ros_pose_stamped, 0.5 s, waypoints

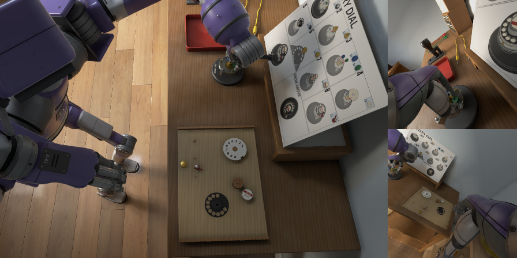R 311 -182 1202, 0 0 -100, 97 25 0, 96, tips 15 -12 123, 21 106 124, 4 106 125, -13 107 122. L 509 370 927, 0 0 -100, 39 -92 0, 11, tips 15 -28 124, 15 -63 125, 7 -45 63, -10 -43 56. Base. Camera 531 -255 1732, -10 39 -92, 95 30 2
right_pose: {position: {x: 0.3109, y: -0.1818, z: 1.2017}, orientation: {x: -0.611, y: -0.791, z: 0.000, w: 0.002}}
right_gripper: {position: 0.0960}
right_thumb: {thumb_x: 0.0150, thumb_y: -0.0120, thumb_z: 0.1231}
right_index: {index_x: 0.0211, index_y: 0.1056, index_z: 0.1242}
right_middle: {middle_x: 0.0040, middle_y: 0.1063, middle_z: 0.1253}
right_ring: {ring_x: -0.0125, ring_y: 0.1067, ring_z: 0.1216}
left_pose: {position: {x: 0.5088, y: 0.3701, z: 0.9268}, orientation: {x: -0.980, y: -0.200, z: 0.001, w: 0.001}}
left_gripper: {position: 0.0113}
left_thumb: {thumb_x: 0.0150, thumb_y: -0.0278, thumb_z: 0.1238}
left_index: {index_x: 0.0154, index_y: -0.0634, index_z: 0.1250}
left_middle: {middle_x: 0.0067, middle_y: -0.0448, middle_z: 0.0626}
left_ring: {ring_x: -0.0100, ring_y: -0.0426, ring_z: 0.0559}
base: {forward: 0.0000, left: 0.0000, turn_left: 0.000}

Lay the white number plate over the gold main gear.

right_pose: {position: {x: 0.3108, y: -0.1819, z: 1.2019}, orientation: {x: -0.611, y: -0.791, z: 0.000, w: 0.001}}
right_thumb: {thumb_x: 0.0149, thumb_y: -0.0120, thumb_z: 0.1231}
left_pose: {position: {x: 0.5097, y: 0.3696, z: 0.9701}, orientation: {x: -0.980, y: -0.200, z: 0.001, w: 0.001}}
left_gripper: {position: 0.0097}
left_thumb: {thumb_x: 0.0150, thumb_y: -0.0284, thumb_z: 0.1243}
left_index: {index_x: 0.0149, index_y: -0.0640, index_z: 0.1250}
left_middle: {middle_x: 0.0068, middle_y: -0.0421, middle_z: 0.0713}
left_ring: {ring_x: -0.0100, ring_y: -0.0405, ring_z: 0.0649}
base: {forward: -0.0001, left: 0.0002, turn_left: 0.000}
